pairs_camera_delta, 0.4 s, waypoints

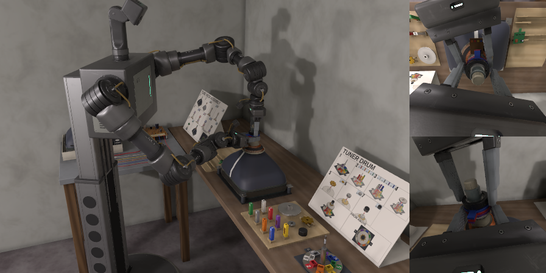R 229 1 1721, 83 -9 55, 55 30 -78, 52. L 233 -28 1713, -2 92 39, -10 -39 91, 60. Base. Camera 1650, -1 -93 -37

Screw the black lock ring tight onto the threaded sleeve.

R: position x=+0 y=+0 z=+0 rotation rx=+0.0 ry=+0.0 rz=+0.1 grip=-10 | L: position x=+0 y=+0 z=+0 grip=-18 | base forward=+0 left=+0 turn_left=+0.0
